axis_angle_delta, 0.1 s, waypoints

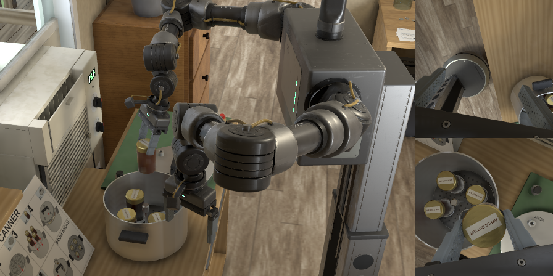R 516 -160 264, 28 13 -95, 43 -90 0, 57. L 400 315 369, 0 0 -100, 77 -64 0, 110. Base. Camera 441 1367 1334, -6 -82 -56, -100 6 2

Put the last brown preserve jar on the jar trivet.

right position: -3.3 5.6 -0.3; rotation: 0.03 -0.01 1.00 3.3; gripper: 4.7
left position: -0.1 0.0 0.0; rotation: 0.14 -0.14 -0.98 0.6
base: 0.0 0.0 0.0
